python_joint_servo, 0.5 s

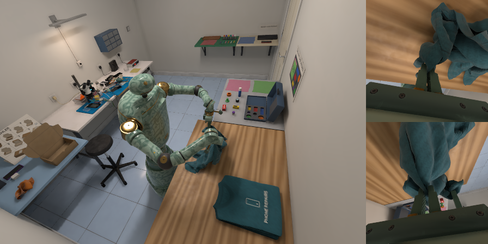R joints 82 24 -66 77 -115 95 112, 568 -44 996, -1 54 -84, -100 4 4, 8. L joints 74 38 -66 105 115 -113 106, 477 138 940, 1 -19 -98, 11 -98 19, 4. Torso joints 310. Base. Camera 742 -780 1884, -35 66 -67, 93 35 -14
right.servo_j([1.428, 0.422, -1.148, 1.345, -2.012, 1.652, 1.958])
right.gripper.move(0.008)
left.servo_j([1.284, 0.662, -1.155, 1.840, 2.005, -1.974, 1.843])
left.gripper.move(0.004)
torso.move(0.310)
base.move(0.000, 0.000, 0.000)

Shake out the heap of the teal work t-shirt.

right.servo_j([1.480, 0.477, -1.132, 1.411, -1.987, 1.715, 1.970])
right.gripper.move(0.006)
left.servo_j([1.308, 0.742, -1.051, 1.896, 2.093, -2.001, 1.524])
left.gripper.move(0.001)
